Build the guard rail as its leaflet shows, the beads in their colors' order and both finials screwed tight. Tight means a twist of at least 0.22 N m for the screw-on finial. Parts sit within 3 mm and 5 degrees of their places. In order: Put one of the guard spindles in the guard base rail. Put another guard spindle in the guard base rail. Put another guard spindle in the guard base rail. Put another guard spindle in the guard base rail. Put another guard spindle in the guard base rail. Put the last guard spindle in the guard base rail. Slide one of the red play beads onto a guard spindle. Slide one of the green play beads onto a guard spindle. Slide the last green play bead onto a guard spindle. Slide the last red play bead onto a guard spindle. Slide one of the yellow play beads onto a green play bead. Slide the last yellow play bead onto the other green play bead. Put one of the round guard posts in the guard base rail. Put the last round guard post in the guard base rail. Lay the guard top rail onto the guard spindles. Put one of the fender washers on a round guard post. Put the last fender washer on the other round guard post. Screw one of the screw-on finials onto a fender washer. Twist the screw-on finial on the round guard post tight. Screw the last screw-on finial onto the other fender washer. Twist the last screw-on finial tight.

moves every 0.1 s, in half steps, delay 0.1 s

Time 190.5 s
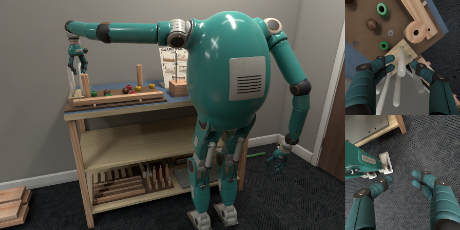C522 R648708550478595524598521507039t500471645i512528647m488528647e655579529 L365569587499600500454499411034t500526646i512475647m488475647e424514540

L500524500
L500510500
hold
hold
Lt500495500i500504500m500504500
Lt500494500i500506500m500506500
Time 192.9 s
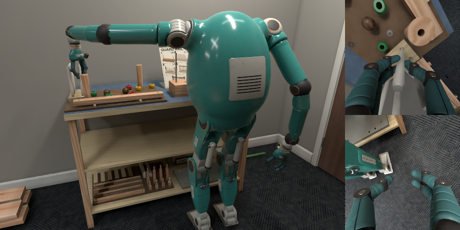C522 R648708550478595524598521507039t500471645i512528647m488528647e655579529 L365572587499600500454499411005t500511646i512487647m488491647e424515540

L500468500
L502452499500506500500
L511446503500514500500
L537446517500522500500
L569452534500530500500
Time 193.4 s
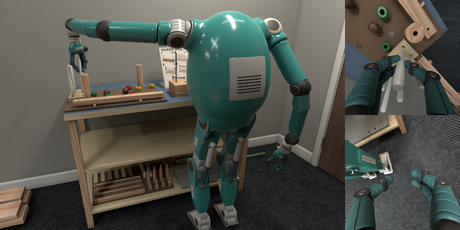C522 R648708550478595524598521507039t500471645i512528647m488528647e655579529 L369560589499600500446500416005t500511646i512487647m488491646e424510538

L594462546499530498500
L611472552499528498500t500490496i500510496
L615482555499524498500t500489495i500511495m500506497
L616486557499520498500i500512495
L618490558501516498500t500489495
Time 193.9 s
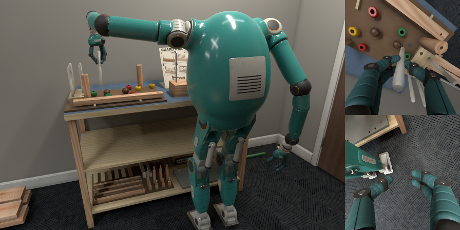C522 R648708550478595524598521507039t500471645i512528647m488528647e655579529 L397553602499600500427499431004t500511646i512488647m488491646e425505533

L618492558501516498500e498508525
L618494556499516498500e498514540
L618496558499518498500
L618498556499520498500
L619496552501522498500
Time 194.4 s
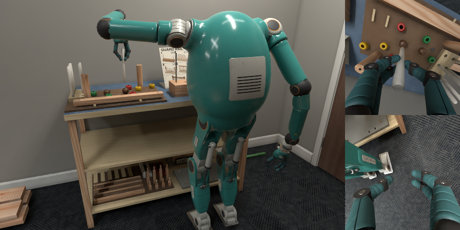C522 R648708550478595524598521507039t500471645i512528647m488528647e655579529 L430552617499600500417499444004t500510646i512488647m488491646e424510545

L620496549501524498500e510508570
L622498547500524500500e515492573
L623496545500524500500e521490579
L625498542499524498500e525488582
L624498538499524498500e530490585
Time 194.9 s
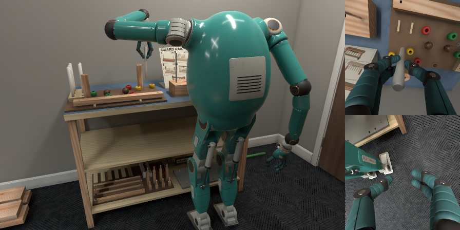C522 R648708550478595524598521507039t500471645i512528647m488528647e655579529 L463551630499600500407499464004t500510646i512488647m488491646e429510566

L625496536499522498500e539484585
L626496533499522498500e545488587
L626492531502524499500e556494587
L627500527499524498500e561488585
L626494525501522498500e568476579
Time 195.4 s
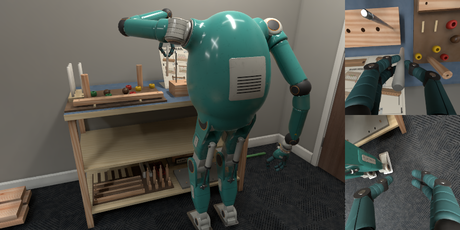C522 R648708551478595524598521507039t500471645i512528647m488528647e655579529 L497550638500600500401499485004t500510646i512488647m488491646e443506590

L627498521499522498500e576486577
L629496518500524500500t500491496i500510496m500504499
L630496516502524499500t500492497i500509497m500503499
L629498512501522498500
L629496510501518498500
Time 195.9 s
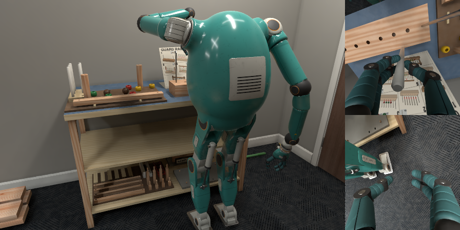C522 R648708550478595524598521507039t500471645i512528647m488528647e655579529 L532549643500600500400500507004t500511646i512487647m488491646e467504609

L629496510500516500500
L629498510500514500500
L629500510502514499500
L629500510501516498500t500490496i500511496m500505498e620486518
L629500510501520498500t500489495m500506498
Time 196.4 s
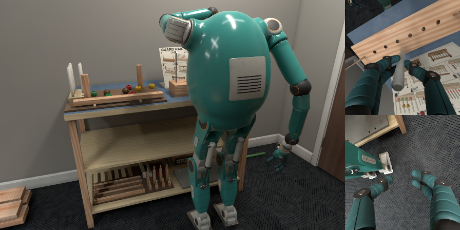C522 R648708551478595524598521507039t500471645i512528647m488528647e655579529 L571549646500600500403500523004t500510646i512488647m488491646e499502618

L627502511501522498500i500512495
L618506509500526500500
L593510507502528499500
L563516504501528498500
L530518505501520498500
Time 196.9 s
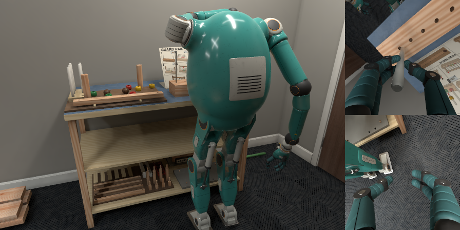C522 R648708550478595524598521507039t500471645i512528647m488528647e655579529 L596552647500600500411500545004t500510646i512488647m488491646e528502616

L509516502t500492497i500509497m500503499
L499512502
hold
hold
hold
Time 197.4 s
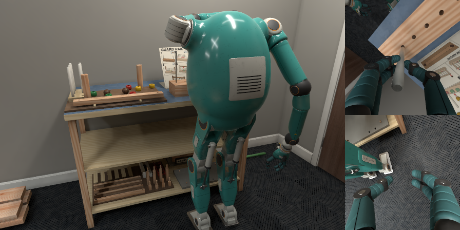C522 R648708550478595524598521507039t500471645i512528647m488528647e655579529 L596554648500600500412500547004t500511646i512488647m488491647e529503615

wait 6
L499502498
L499506496
L497510495
L497510495
L497510497
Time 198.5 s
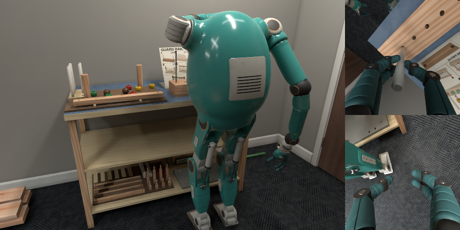C522 R648708550478595524598521507039t500471645i512528647m488528647e655579529 L595555647500600500412500547004t500511646i512488647m488491647e528504616

L499510498
L500512500
L500512500
L499510502498500499500
L497510503
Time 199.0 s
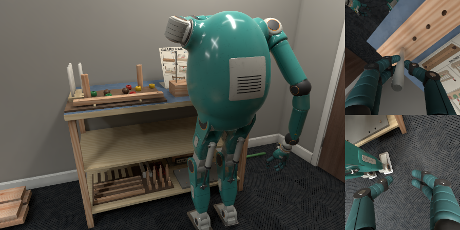C522 R648708550478595524598521507039t500471645i512528647m488528647e655579529 L595559647501600499412501547004t500511646i512488647m488491647e527506616

L497512503498500499500
L497512503497500497500
L499510502
L499510502
L499512502
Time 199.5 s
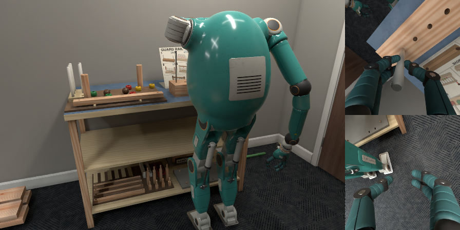C522 R648708550478595524598521507039t500471645i512528647m488528647e655579529 L595562648502600498412503547004t500511646i512488647m488491647e526508617

L499512502
L500510500
L500508500
hold
Lt500491496i500511495m500504498
Lt500490495m500505498
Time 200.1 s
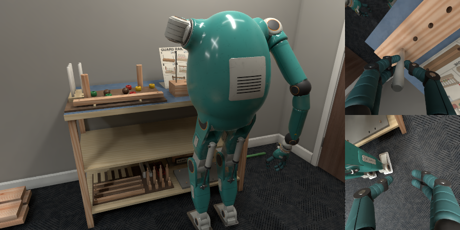C522 R648708550478595524598521507039t500471645i512528647m488528647e655579529 L594563648502600498412503547004t500510646i512488647m488491646e526510617

Lt500489495i500512495m500506498
Lt500494498i500507498m500503499
Lt500499500i500501500m500501500
Lt500502500i500498500m500498500
Lt500503500i500497500m500497500
Lt500504500i500496500m500495500
Lt500507499i500494499m500492500
Lt500511499i500490499m500488500
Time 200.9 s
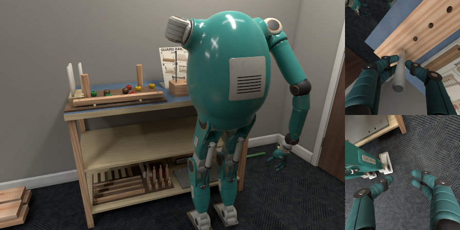C522 R648708550478595524598521507039t500471645i512528647m488528647e655579529 L594564648502600498412503547014t500515646i512483647m488487646e526510617

Lt500508499i500494499m500491500
Lt500505500
hold
hold
hold
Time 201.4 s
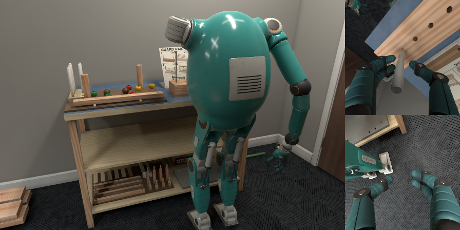C522 R648708550478595524598521507039t500471645i512528647m488528647e655579529 L594564648502600498412503547029t500523645i512477646m488478646e526510617

L500492500e498488501
L500476500
L500454500
L500426500
L498414499498496499500t500503500i500497500m500497500
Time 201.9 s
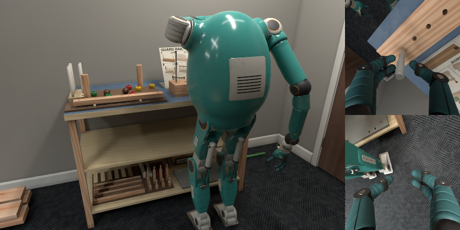C522 R648708551478595524598521507039t500471645i512528647m488528647e655579529 L594551648503600498411503546029t500524645i512477646m488478646e526504616

L493420498498490501500
L472438495500482500500
L437454489500472500500e430474510
L402468482500468500500e394484513
L380480477499472502500e376494507
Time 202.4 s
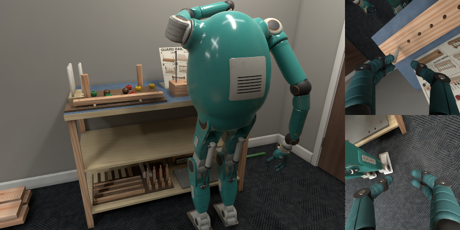C522 R648708551478595524598521507039t500471645i512528647m488528647e655579529 L582538645503600499404503529035t500526645i512475646m488475646e513495617

L370488476499476502500e366484493
L370494476498480501500e365482481
L369498474498482501500e371494472
L367504474498484501500
L370502476499484502500
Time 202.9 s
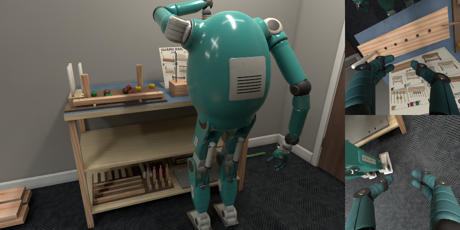C522 R648708550478595524598521507039t500471645i512528647m488528647e654579529 L547536639503600499401503510035t500526645i512475646m488475646e477494612

L370504476499486502500
L369506474498486501500
L367508474498484501500e396508426
L368508476499482502500e406504417
L370506476499480502500e417506410
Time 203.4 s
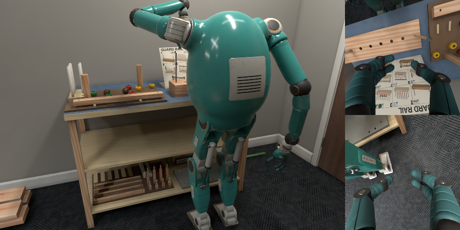C522 R648708550478595524598521507039t500471645i512528647m488528647e655579529 L511538632503600499400503495035t500526645i512475646m488475646e448497594

L372504475501478502500e426504406
L370508476498478501500e434504404
L370510476498478501500e444502403
L370504476501480502500
L369506474501480502500
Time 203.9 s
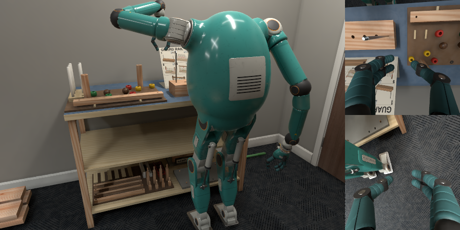C522 R648708551478595524598521507039t500471645i512528647m488528647e655579529 L472540625503600500404503473035t500526645i512475646m488475646e431498567

L369508474499478502500
L370508476499478502500
L370506478501478502500
L370506476501478502500
L369506474501478502500
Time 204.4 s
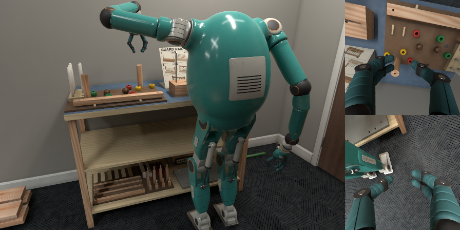C522 R648708550478595524598521507039t500471645i512528647m488528647e655579529 L440542619502600500410502456035t500526645i512475646m488475646e426497547

L370506476501480502500e499492465
L370506476501480502500e500494477
L370506476501478502500e499500490
L370508476499478502500e499508504
L370510476499478502500e500510516
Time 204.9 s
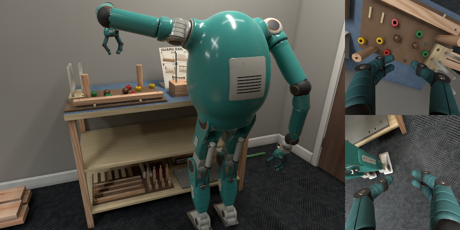C522 R648708550478595524598521507039t500471645i512528647m488528647e655579529 L404543612502600500421502439035t500526645i512475646m488475646e426497542

L372506477501478502500
L383506481501480504500
L405506485499484504500
L431504489499490502500
L460502496501494502500
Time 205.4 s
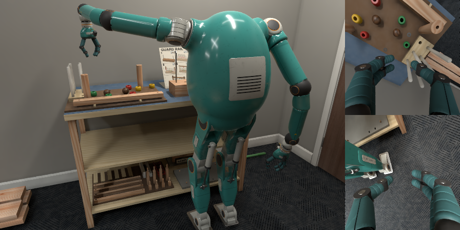C522 R648708550478595524598521507039t500471645i512528647m488528647e655579529 L375545606501600501432501426035t500526645i512475646m488475646e427500554

L482502501
L494500500
hold
L501500502
hold
hold
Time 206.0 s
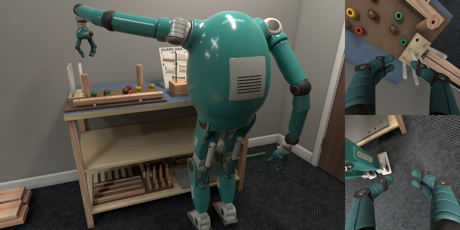C522 R648708550478595524598521507039t500471645i512528647m488528647e655579529 L373545606500600501433501426035t500526645i512475646m488475646e427500556

hold
B500505500
B499513499
B499520499
B499525499
B500526499
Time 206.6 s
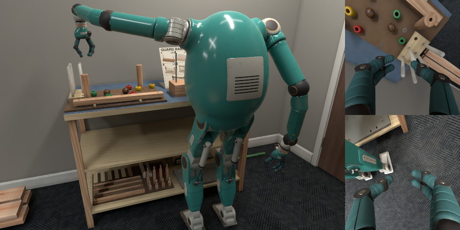C522 R643708548478595524598521506039t500471645i512528647m488528647e647579526 L368545605500600501433501426035t500526645i512475646m488475646e420500554

B500522499
B499514499
hold
hold
hold
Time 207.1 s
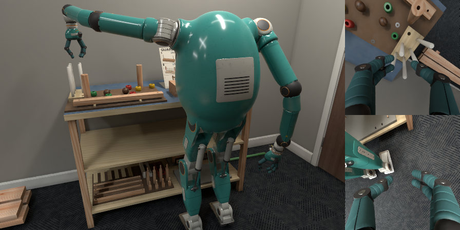C522 R635708545478595524598521506039t500471645i512528647m488528647e641579523 L360545602500600501432501426035t500526645i512475646m488475646e414500552

hold
hold
hold
hold
hold
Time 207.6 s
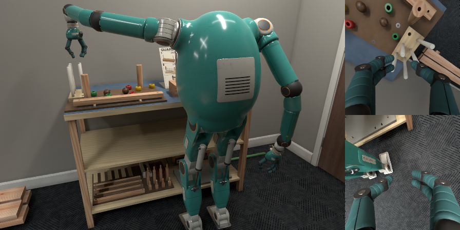C522 R635708545478595524598521506039t500471645i512528647m488528647e641579523 L361545603500600501432501426035t500526645i512475646m488475646e414500552

hold
L498520501
L498536501498498501500
L500534500
L500522500
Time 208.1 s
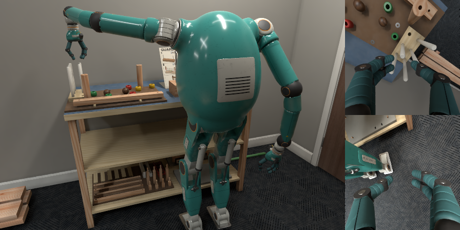C522 R635708545478595524598521506039t500471645i512528647m488528647e641579523 L360550603500600500433500426035t500526645i512475646m488475646e414503551

L500512500
L500506500
hold
hold
hold
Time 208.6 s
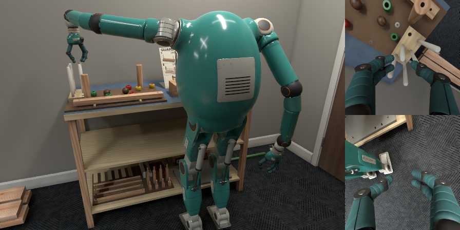C522 R635708545478595524598521506039t500471645i512528647m488528647e641579524 L360552603500600500433500426035t500526645i512475646m488475646e413503551

L499514498501500502500
L499532496
L499552496
L499564498
L500566500
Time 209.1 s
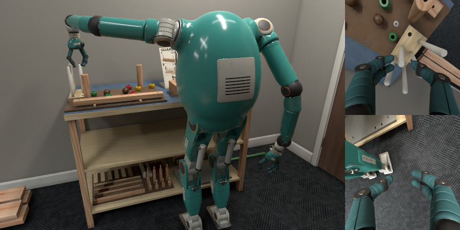C522 R635708545478595524598521506039t500471645i512528647m488528647e641579523 L360564602499600500433499426035t500526645i512475646m488475646e412507548

L500560500
L500542500
L500524500
L500510500
hold
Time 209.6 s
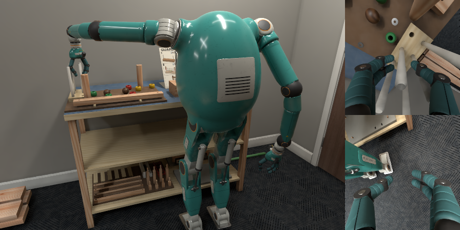C522 R635708545478595524598521506039t500471645i512528647m488528647e641579524 L360572602499600500433499426035t500526645i512475646m488475646e412512548

hold
Lt500496500i500503500m500504500
Lt500495500i500504500
L500500500m500505500
Lt500495500i500504500m500505500
Lt500495500i500504500m500505500
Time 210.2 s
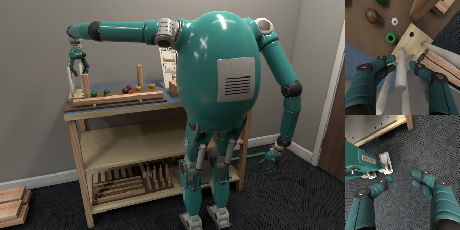C522 R635708545478595524598521506039t500471645i512528647m488528647e641579524 L360572602499600500433499426024t500521645i512479646m488480646e412512548

Li500504500m500505500
Lt500495500i500504500m500505500
Lt500496500i500504500m500505500
Lt500496500i500504500m500505500
Lt500495500i500504500m500505500
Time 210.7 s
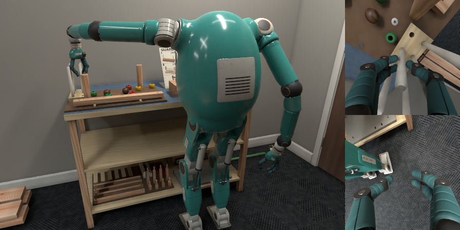C522 R635708545478595524598521506039t500471645i512528647m488528647e641579523 L360572602499600500433499426011t500514645i512485646m488487646e412512548

Li500504500m500505500
Lt500495500i500504500m500505500
Lt500499500i500501500m500501500
Lt500495498i500503499m500503499
Lt500491496i500506497m500505497
Lt500489495i500508497m500507497
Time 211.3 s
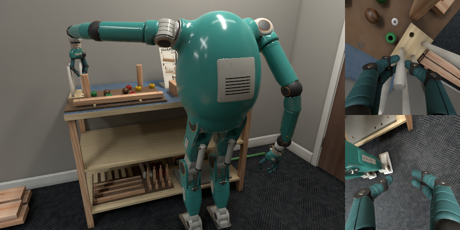C522 R635708545478595524598521506039t500471645i512528647m488528647e641579523 L360572602499600500433499426006t500511645i512486647m488490647e412512548

Lt500490495m500507497
L500498500t500490495i500509497m500507497
L500484500t500490496
L500468500502502499500i500510497m500506498
L502450499502506499500
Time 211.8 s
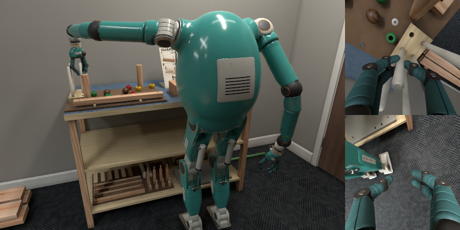C522 R635708545478595524598521506039t500471645i512528647m488528647e641579523 L360569602499600501433500426004t500510645i512486646m488493646e412510548

L509438502500510500500
L535428507498520501500
L565424512498528501500e500454467
L595434517500530500500
L615448520499526498500
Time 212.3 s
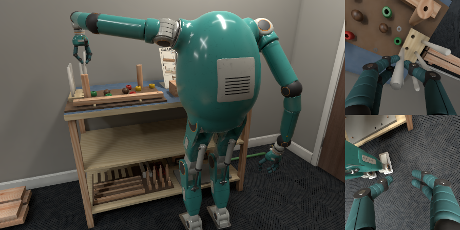C522 R635708545478595524598521506039t500471645i512528647m488528647e641579524 L373550605499600501419499441003t500510645i512486647m488493646e412500540

L624462524499522498500
L624470526499520498500
L628476525499518498500i500511496m500504499
L631480526499516498500
L631484526499514498500
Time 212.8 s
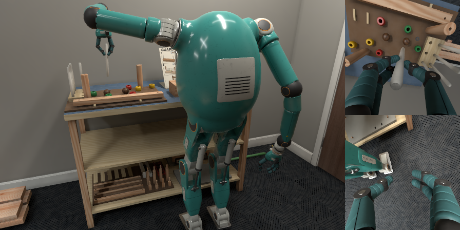C522 R635708545478595524598521506039t500471645i512528647m488528647e641579523 L407542611498600500410499456003t500510645i512486647m488493646e413497537

L631488526499514498500e502498532
L629490527501514498500e505496542
L629490527501514496500
L629490527499516496500
L628494525499518498500
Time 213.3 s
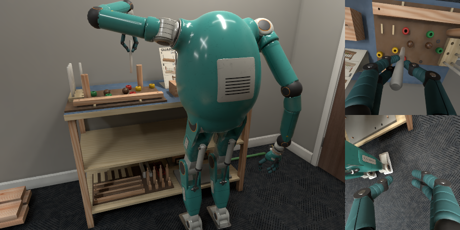C522 R635708545478595524598521506039t500471645i512528647m488528647e641579524 L442540617500600501405500469003t500510645i512486647m488493646e414497550

L629494527500520500500
L628492525499520498500
L628492525499518498500e541498595
L628490525499518498500e551488594
L628492525499520498500e560472590
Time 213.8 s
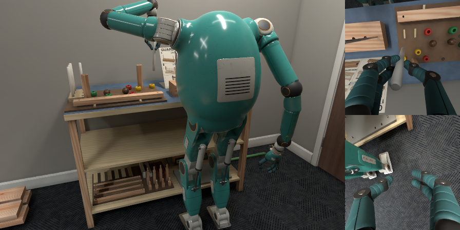C522 R635708545478595524598521506039t500471645i512528647m488528647e641579524 L481537625500600500401500488003t500510645i512486647m488493646e424498575

L628492525499520498500e570474587
L628492525500518500500e581484589
L629490527502518499500e590488584
L629494527501516498500e594490577
L628494525501514498500e600488567
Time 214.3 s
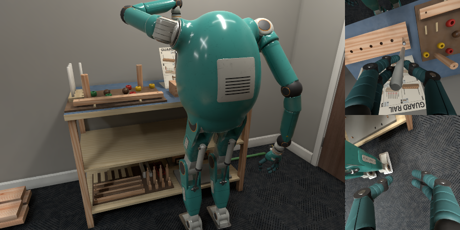C522 R635708545478595524598521506039t500471645i512528647m488528647e641579524 L513535631500600500400500504003t500510645i512486647m488493646e447492598

L630496524499514498500
L628496525500514500500
L628502525502514499500
L628504525501516498500t500491496i500511495
L626510523501518498500
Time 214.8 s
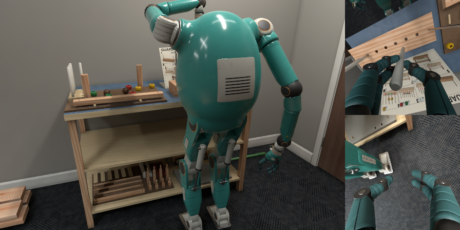C522 R635708545478595524598521506039t500471645i512528647m488528647e641579524 L548535637500600500401500517003t500510645i512487647m488493646e479491611

L626518523502522499500e626500509
L624532524502526499500e626508500
L616544524501530498500e618520494
L583560518501530498500e585534494
L548564510501528498500
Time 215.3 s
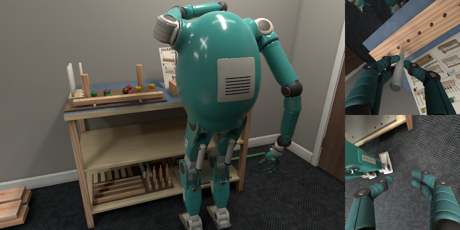C522 R635708545478595524598521506039t500471645i512528647m488528647e641579523 L578545643500600500409500540003t500510645i512487646m488493646e511495611

L520550507501518498500
L505532503
L498514501
L498506501
hold
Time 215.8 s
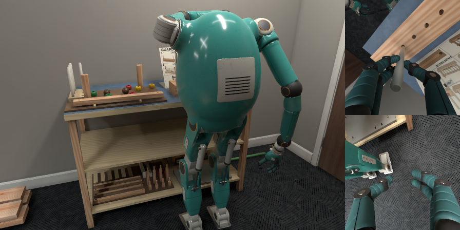C522 R635708545478595524598521506039t500471645i512528647m488528647e641579524 L581553644501600500412500548003t500510645i512487646m488493646e513500611

hold
L500500500
hold
hold
L500500500
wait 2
L499502498
L499508498
L499510498
L501510496
L501510498
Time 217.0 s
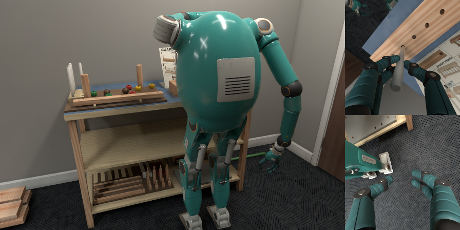C522 R635708545478595524598521506039t500471645i512528647m488528647e641579523 L581555643501600500412501548003t500510645i512487646m488493646e513501612

L500512500
L498512501
L498512501
L496510501499500498500
L496510501499500496500
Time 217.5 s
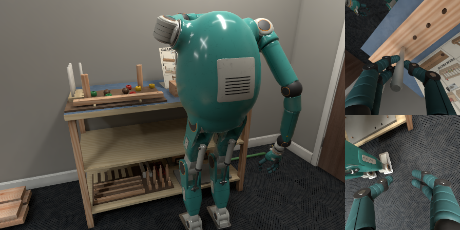C522 R635708545478595524598521506039t500471645i512528647m488528647e641579524 L581558643501600500412501548003t500510645i512487646m488493646e512503612

L494510502499500496500
L494512502499500496500
L496512501499500496500
L496510501
L498510501499500498500
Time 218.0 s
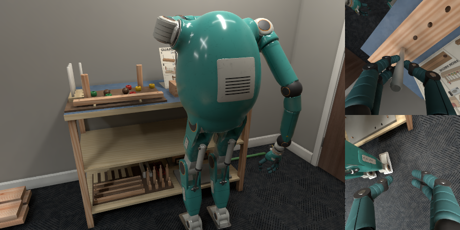C522 R635708545478595524598521506039t500471645i512528647m488528647e641579523 L579561643504600499412504548003t500510645i512487646m488493646e509505613

L498510501
L500510500
L500508500
hold
hold
